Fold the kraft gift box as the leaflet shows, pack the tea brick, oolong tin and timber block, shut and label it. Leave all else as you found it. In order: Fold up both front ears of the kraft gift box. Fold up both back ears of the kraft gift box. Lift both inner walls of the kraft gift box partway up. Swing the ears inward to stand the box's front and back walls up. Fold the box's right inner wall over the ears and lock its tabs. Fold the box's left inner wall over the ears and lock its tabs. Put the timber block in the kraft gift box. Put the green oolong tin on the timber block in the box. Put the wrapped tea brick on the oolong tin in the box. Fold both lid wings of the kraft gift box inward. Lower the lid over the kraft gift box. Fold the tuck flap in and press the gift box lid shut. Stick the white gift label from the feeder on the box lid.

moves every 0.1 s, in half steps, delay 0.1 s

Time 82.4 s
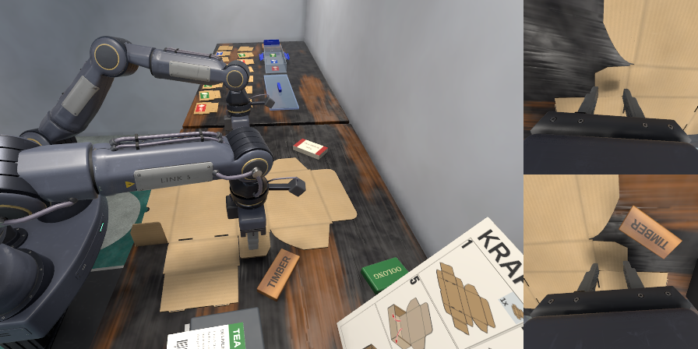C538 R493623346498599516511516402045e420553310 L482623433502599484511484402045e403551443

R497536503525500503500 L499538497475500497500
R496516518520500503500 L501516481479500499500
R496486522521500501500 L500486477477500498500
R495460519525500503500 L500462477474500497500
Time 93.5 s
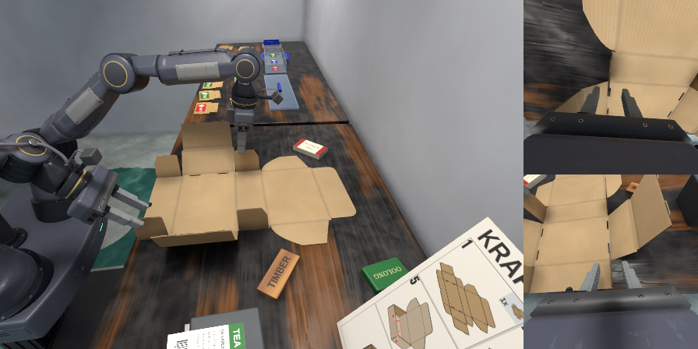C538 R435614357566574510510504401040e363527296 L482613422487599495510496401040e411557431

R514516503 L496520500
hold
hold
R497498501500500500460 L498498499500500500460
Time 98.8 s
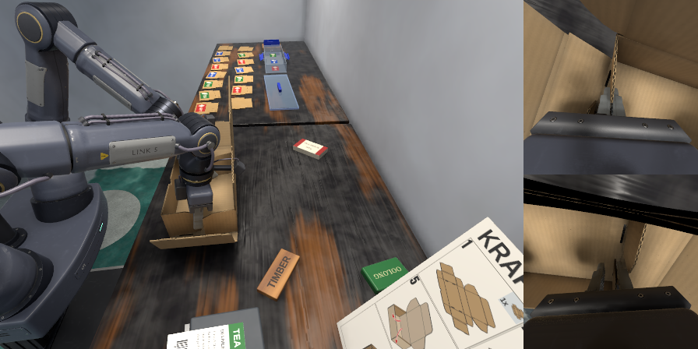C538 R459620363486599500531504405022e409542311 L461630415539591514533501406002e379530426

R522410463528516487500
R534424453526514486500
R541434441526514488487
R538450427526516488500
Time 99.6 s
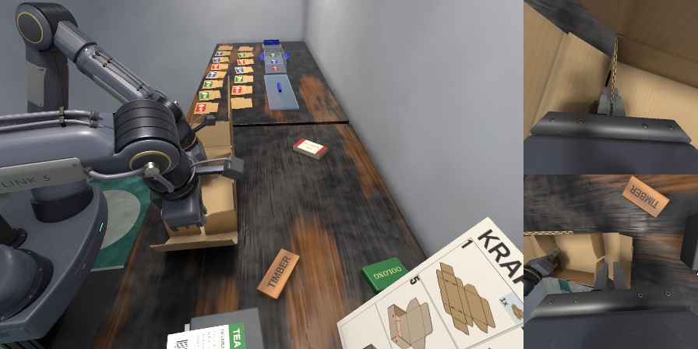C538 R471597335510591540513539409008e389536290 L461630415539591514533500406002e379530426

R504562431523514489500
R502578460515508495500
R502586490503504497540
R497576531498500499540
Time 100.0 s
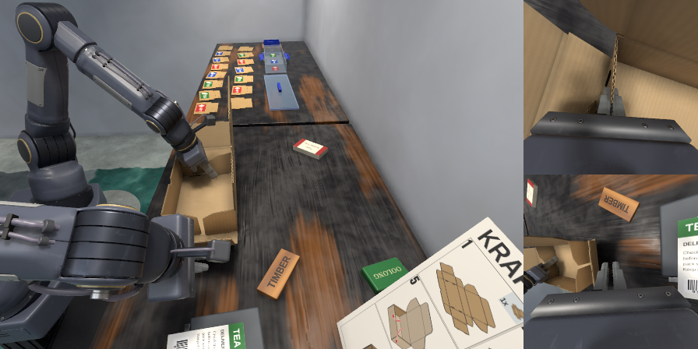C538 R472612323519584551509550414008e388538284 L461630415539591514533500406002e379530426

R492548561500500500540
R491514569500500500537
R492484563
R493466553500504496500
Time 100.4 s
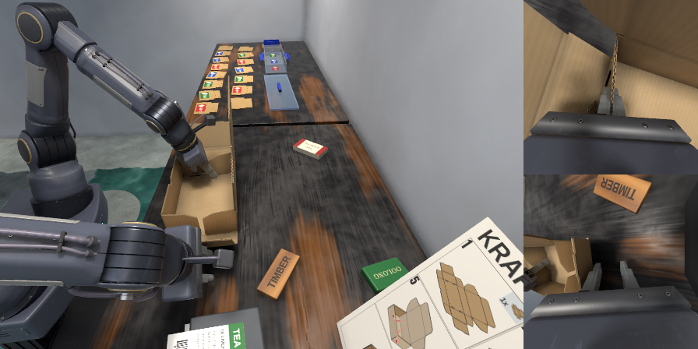C538 R471620335519584551509550414048e390538287 L461630415539591514533500406002e379530426

R493462553500506489500
R491466559502508484500
R490468567504512478500
R492478567502512477500
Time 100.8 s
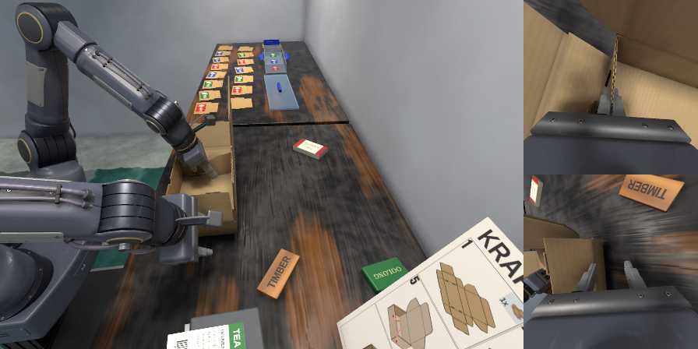C538 R469613347530581550509550414050e384534291 L461630415539591514533500406002e379530426

R492486567501510481500
R491494565502506490500
R492500561501502496500
R494512540494500500500 L501518503
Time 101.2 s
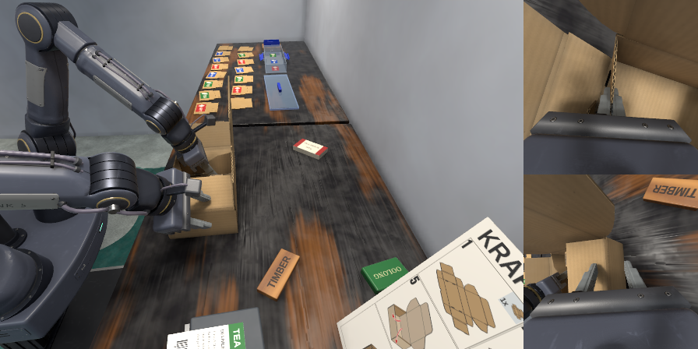C538 R468610361542576549509550414050e383532295 L461630415539591514534500406002e379530426

R496520518487500500500
R498526506477500498500
R499532502468500499496
R501538498463500497500
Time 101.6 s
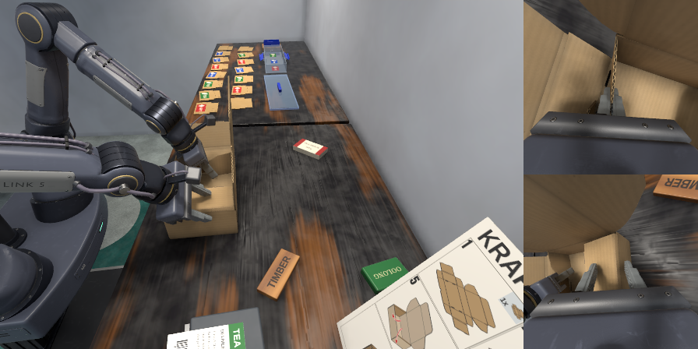C538 R467614365544581539509539408050e386530302 L461630415539591514534500406002e379530426

R501542492461500496490
R501544492465502491500e520498550
R502542494469502486482
R503526491466500487500
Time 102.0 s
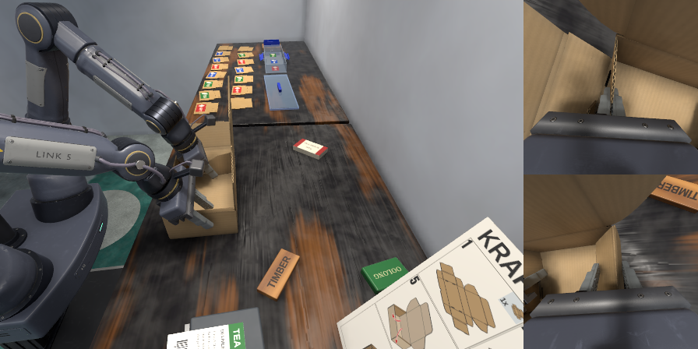C538 R467623363548586517510513401034e389529313 L461630415539591514534500406002e379530426

R504508489465500491490
R506504483462500492490
R506500483465500491490
R504498489477500494500
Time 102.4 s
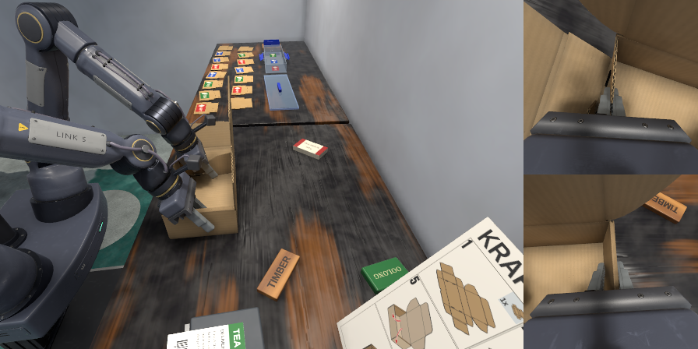C538 R468625361554584495511487401019e390529322 L461630415539591514534500406002e379530426

R503500497
R501510496494502498500
R501520496494502498497
R501524496494502500496
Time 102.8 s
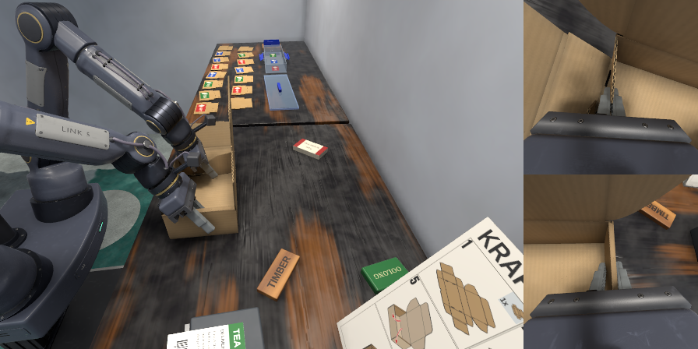C538 R468625360556582492511483402018e390529323 L461630415539591514534500406002e379530426

R501528496491502501510
R500528494487502500500
R501528492485502501515
R502530490481504499500
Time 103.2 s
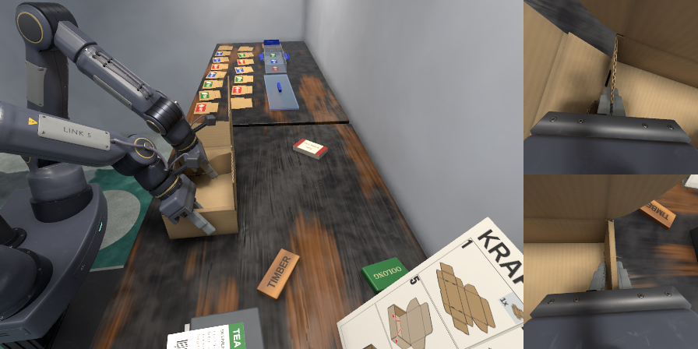C538 R468626359556582489511479403031e391530325 L461630415539591514534500406002e379530426

R504528489481502495500
R505528491485502494500
hold
hold
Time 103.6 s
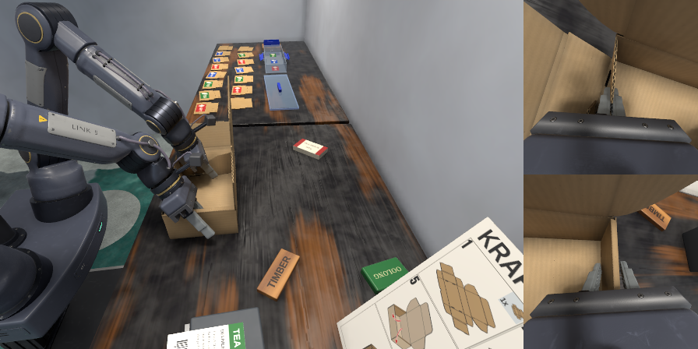C538 R468626359555581482513471405035e392530327 L461630415539591514534500406002e379530426

hold
R504506500507506494497
R502486505517506495477
R503484503
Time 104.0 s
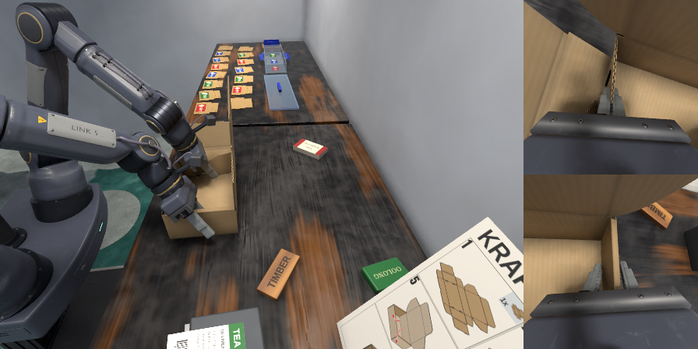C538 R468626359555583487511477403031e391530325 L461630415539591514534500406002e379530426

R504490501504502495500
hold
hold
hold
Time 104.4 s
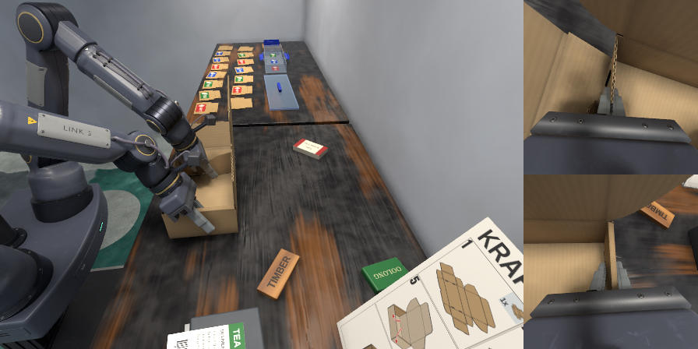C538 R468624360555583490511481402018e390529323 L461630415539591514534500406002e379530426

R501500498492502497493
R501510496492502497504
R501522496
R501520496
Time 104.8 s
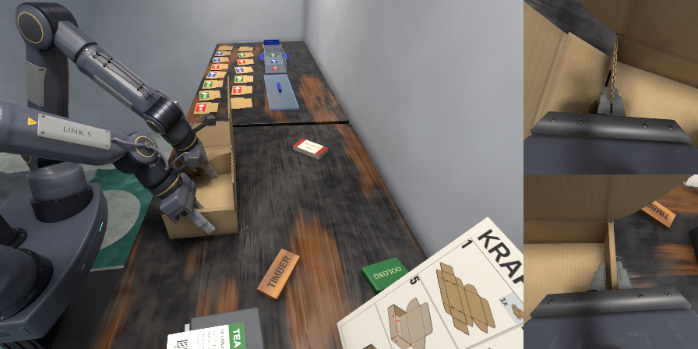C538 R468625360556583491511482402018e390529323 L461630415539591514534500406002e379530426

hold
hold
hold
hold
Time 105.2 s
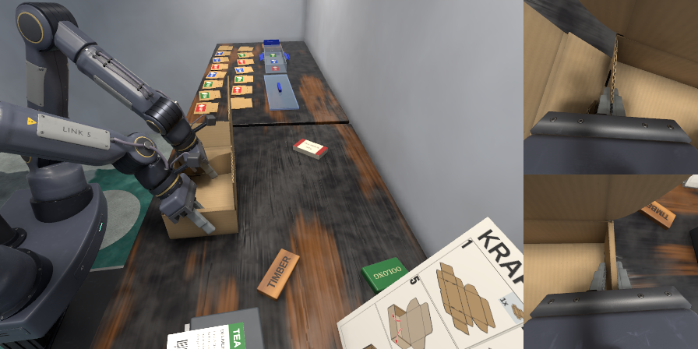C538 R468625360556582491511482402018e390529323 L461630415539591514534500406002e379530426

R500522496492502499508
R500526494490502498510
R500526494489502500500
R502524494488502498500
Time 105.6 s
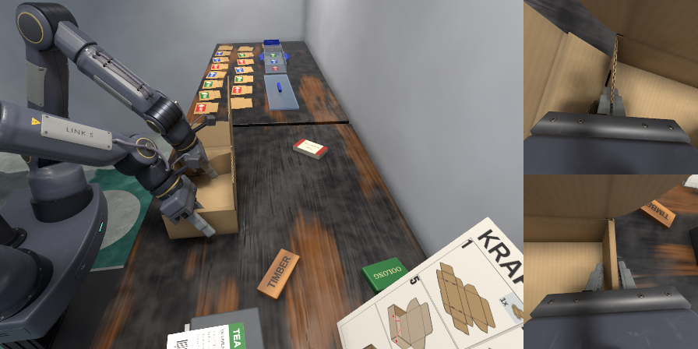C538 R468626359556582488511479403029e391530325 L461630415539591514534500406002e379530426

R503526492486504497500
R503530491487504495500
R503530491489504496500
hold
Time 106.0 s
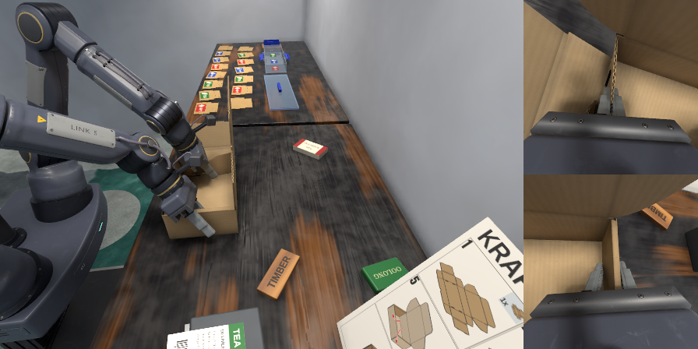C538 R468626359555582484512473404029e392530327 L461630415539591514534500406002e379530426

R503528491494504493494
hold
hold
hold
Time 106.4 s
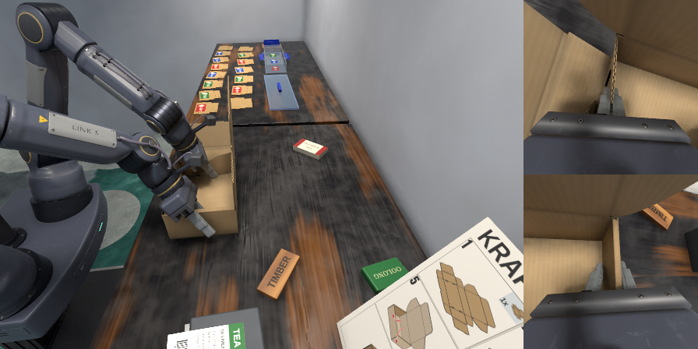C538 R468627359555582484513473405029e392530327 L461630415539591514534500406002e379530426

hold
R503526491
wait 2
R503530492496504494492
R503532492
hold
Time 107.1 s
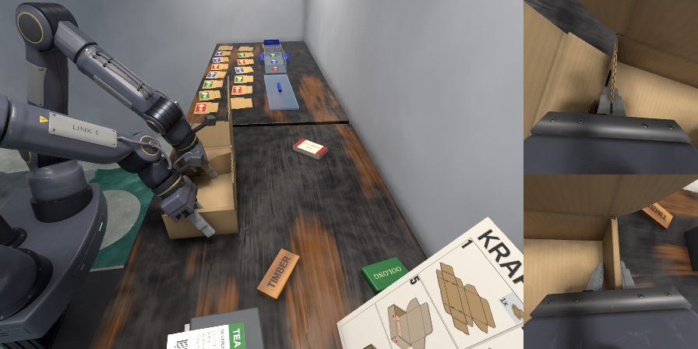C538 R468627359555582484511473404027e392530327 L461630415539591514534500406002e379530426

R503534492494502493507
hold
R502534494494500493510
hold
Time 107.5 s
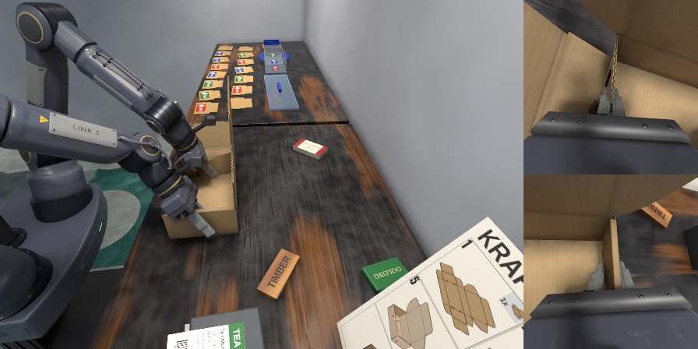C538 R468627359554582483511473404035e392530327 L461630415539591514534500406002e379530426

R504528495
hold
hold
R504526495497502490492
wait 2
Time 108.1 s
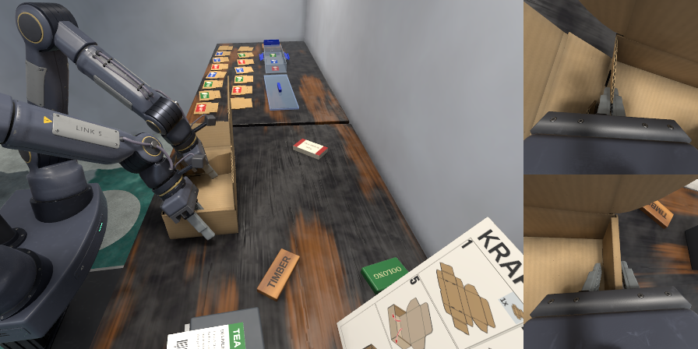C538 R468628359553583482512472405035e392531328 L461630415539591514534500406002e379530426

hold
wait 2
R506526496497502490503
hold
hold
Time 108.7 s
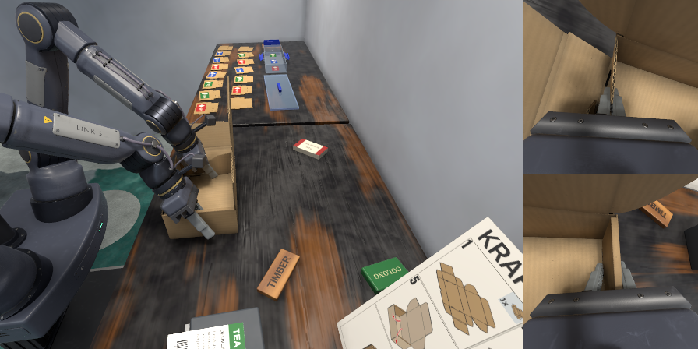C538 R468628359553583481511471405028e393531328 L461630415539591514534500406002e379530426

hold
hold
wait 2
R503524499508502495489
R501520503520502499500
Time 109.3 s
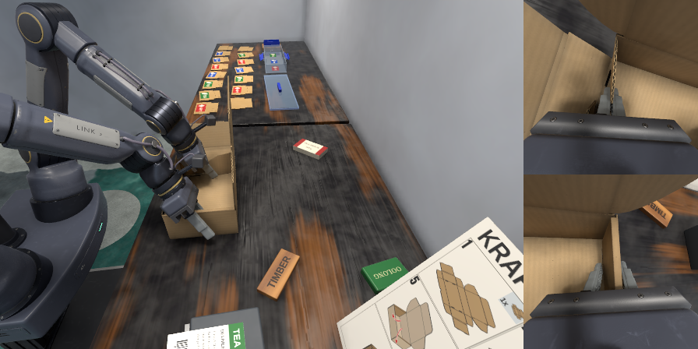C538 R468628359553583482511472405031e392530327 L461630415539591514534500406002e379530426

R499514502525504501500
R499508502525504503500
R500506506525500503500
R500500506525500503487 L501518503499500497520
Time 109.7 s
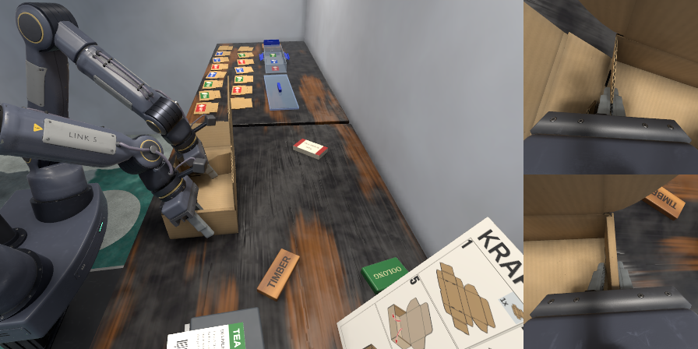C538 R467628360547588496510491401021e392530319 L461630415539591514534500406002e379530426

R499498502515498499500
R500500504
R500500504501500498500
hold
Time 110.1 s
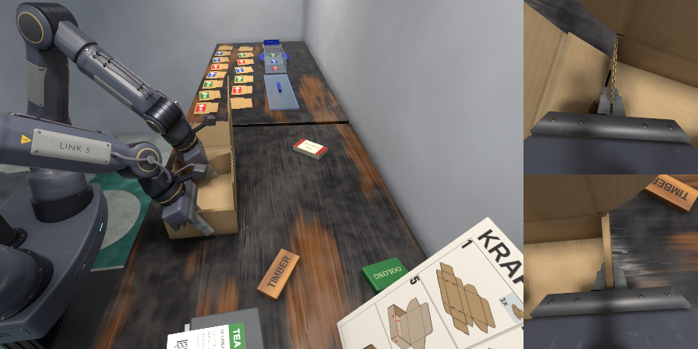C538 R467628360546589504510500401010e392530316 L461630415539591514533500406002e379530426

hold
hold
hold
L500516500
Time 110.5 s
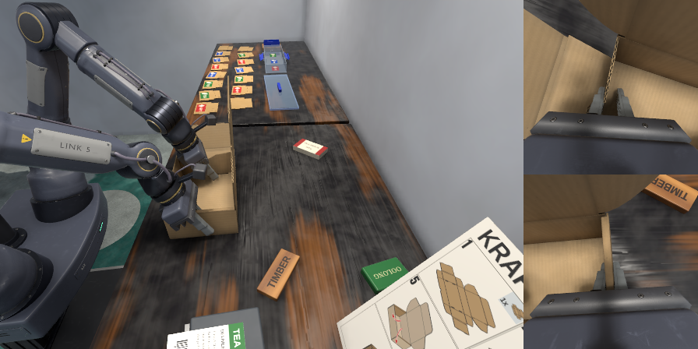C538 R467628361546589504510500401010e392530317 L461630416539591514533501406021e379530426

L500506500
L500488500
L500452504490504498500
R497500501501500498500 L500414513481508499500
L498402529476512502500
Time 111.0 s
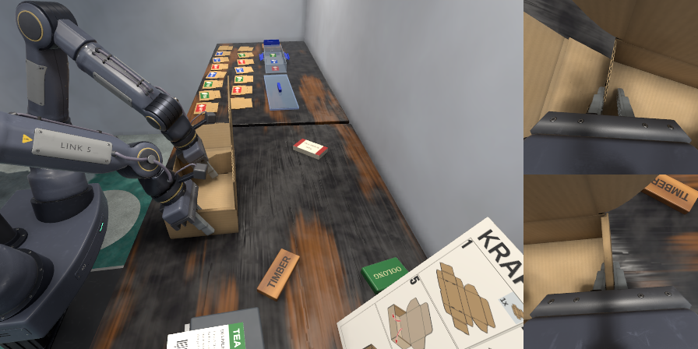C538 R467628361546589505510500401010e391530317 L462623416539592509531496405022e373528434

L496408539475514504500
R500500500 L496414552475512504500
L494424562475512504487
L493438576475512504500
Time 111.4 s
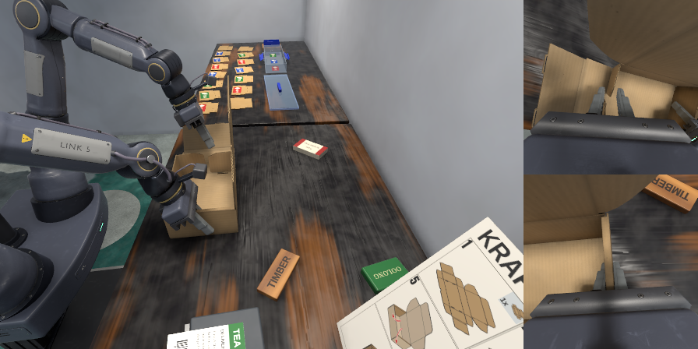C538 R467628361546589505510500401010e391530316 L461603426537592488523479405022e364528446

L490460584475514504500
L490488590475514504500
L490516590476512502500
L490544584476512502500
